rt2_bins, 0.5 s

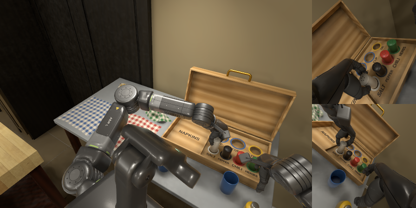R 444 -216 149, 0 0 -100, 98 21 0, 74, tips 15 2 124, 23 91 126, 7 91 126, -10 41 66, -22 40 59. L 556 -23 95, 0 -1 -100, -94 34 0, 29, tips 15 -23 124, 24 -67 126, 6 -66 125, -10 -42 56, -22 -42 51. Base. Camera -24 -144 724, 61 49 -62, 62 -78 -1

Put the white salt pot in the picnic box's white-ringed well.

0 128 128 128 128 128 128 58 128 128 128 128 128 128 128 128 128 128 128 128 128 128 128 128 128 116 127 128 128 219 128 128 128 128 128 128 128 128 128 128 128 128 128 128 128 128 128 128
